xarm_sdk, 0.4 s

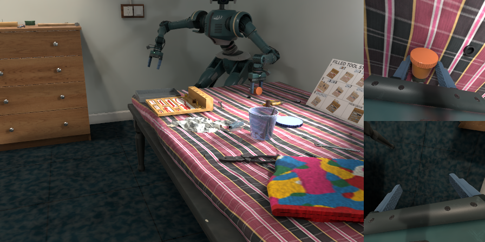R 453 -316 89, 33 0 -94, 0 -100 0, 110. L 258 529 22, 1 0 -100, 96 -26 1, 54. Base. Camera 2008 1760 575, -63 -70 -34, -75 67 0
right.set_servo_cartesian([453.2, -316.1, 88.5, 179.8, -19.4, 0.0])
right.set_gripper_position(850)
left.set_servo_cartesian([257.5, 528.8, 22.2, 179.7, -0.4, 74.8])
left.set_gripper_position(420)
base.move(0.0, 0.0, 0.0)

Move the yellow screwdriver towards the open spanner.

right.set_servo_cartesian([453.1, -316.1, 88.5, 179.8, -19.4, 0.0])
left.set_servo_cartesian([262.9, 548.9, 69.7, 181.0, -0.3, 67.0])
base.move(0.1, 0.0, 0.0)
